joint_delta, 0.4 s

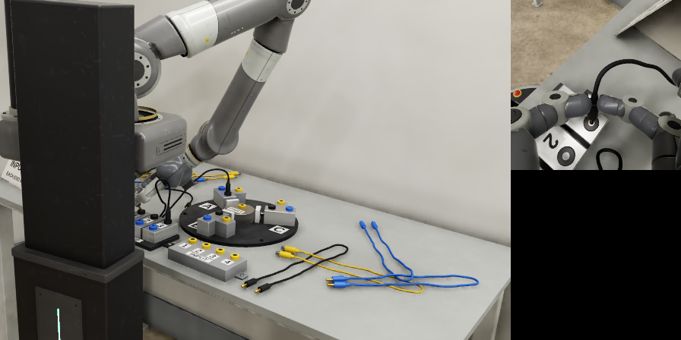R joints 41 60 27 136 22 30 -83, 283 138 86, -28 72 -64, 92 40 4, 5, tips 0 -17 159, 30 94 176, 0 11 161, -30 94 177. Torso joints 876. Base. Camera -954 -729 636, 88 37 -30, 41 -91 6

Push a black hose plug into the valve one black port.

R497495487491496519488495t500513493i500500500m500480487r500501499 B500500500
